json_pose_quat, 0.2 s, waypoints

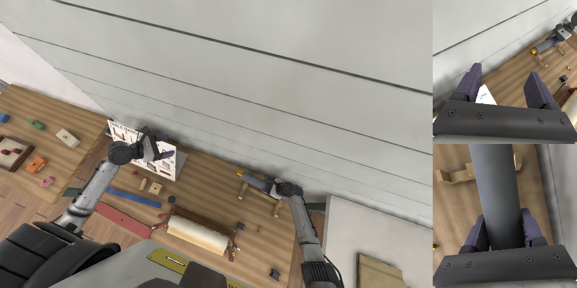R 399 -218 86, 5 45 -89, 99 -11 0, 50. L 357 292 392, 60 -61 -52, -71 -70 0, 70. Base. Camera 212 19 1002, 34 13 -93, 35 -94 0
{"right": {"position": [0.399, -0.218, 0.086], "rotation": [0.155, -0.725, -0.649, -0.172], "gripper": 0.050}, "left": {"position": [0.357, 0.292, 0.392], "rotation": [0.189, 0.806, -0.335, 0.450], "gripper": 0.070}, "base": [0.000, 0.000, 0.000]}

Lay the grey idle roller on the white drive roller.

{"right": {"position": [0.355, -0.154, 0.137], "rotation": [0.159, -0.724, -0.649, -0.174], "gripper": 0.040}}
